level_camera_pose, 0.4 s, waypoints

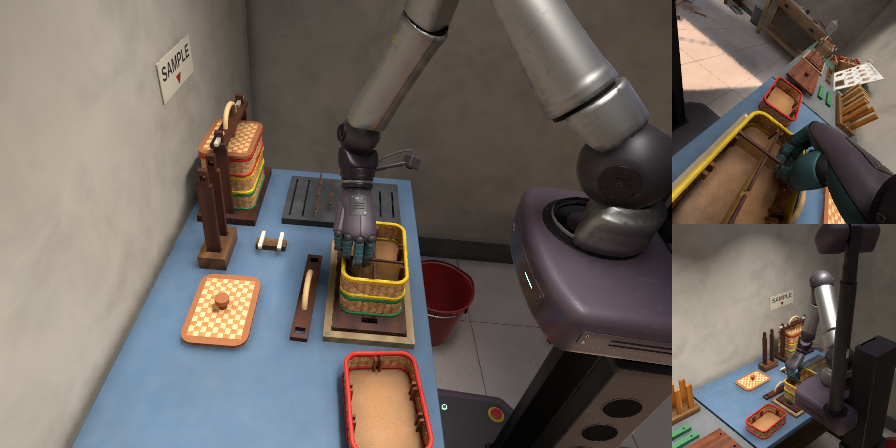R 87 597 626, 3 100 1, 0 1 -100, 0, tips 16 41 124, 21 56 125, 4 55 123, -10 40 66, -21 39 59. Base. Camera 717, 4 63 77, 100 -6 0
R522649406503600501500501400000t500500500i500500500m500500500r500500500l500500500 B500500500

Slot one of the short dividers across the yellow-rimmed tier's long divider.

R522651406502600501500501400000t501507498i499495498m500496499
